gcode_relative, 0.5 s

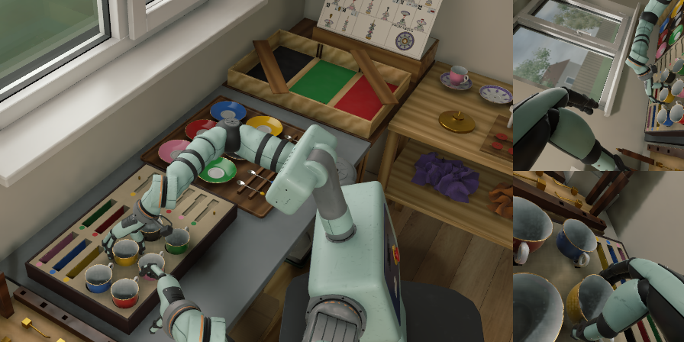R 633 -21 69, -1 1 -100, 95 32 -1, 59, tips 13 4 105, 20 76 106, 5 76 105. L 471 311 329, 58 -26 -77, -31 81 -50, 81, tips 13 10 103, 18 -89 104, 3 -90 105. Camera 241 1026 1259, 7 -77 -64, -99 -15 7

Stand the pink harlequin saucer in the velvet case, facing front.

T1 G91 G1 X0.4 Y-1.0 Z9.2 A0.0 B0.0 C0.0 S72.2
T1 M100 (thumb) 0.0 -4.7 0.0
T1 M100 (index) 0.0 2.1 0.0
T1 M100 (middle) 0.0 3.0 0.0
